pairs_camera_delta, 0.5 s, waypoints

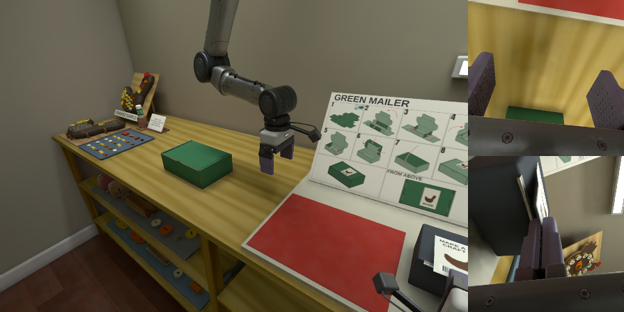R 361 200 381, 63 -32 71, -2 -92 -39, 0. L 124 15 696, 8 89 46, -65 39 -66, 94. Base. Camera 478, -7 -89 -45

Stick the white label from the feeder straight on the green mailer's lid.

R: position x=-26 y=-48 z=-16 rotation rx=-2.3 ry=-0.2 rz=+2.1 grip=-1 | L: position x=+0 y=+0 z=+0 | base forward=+0 left=+0 turn_left=+0.0
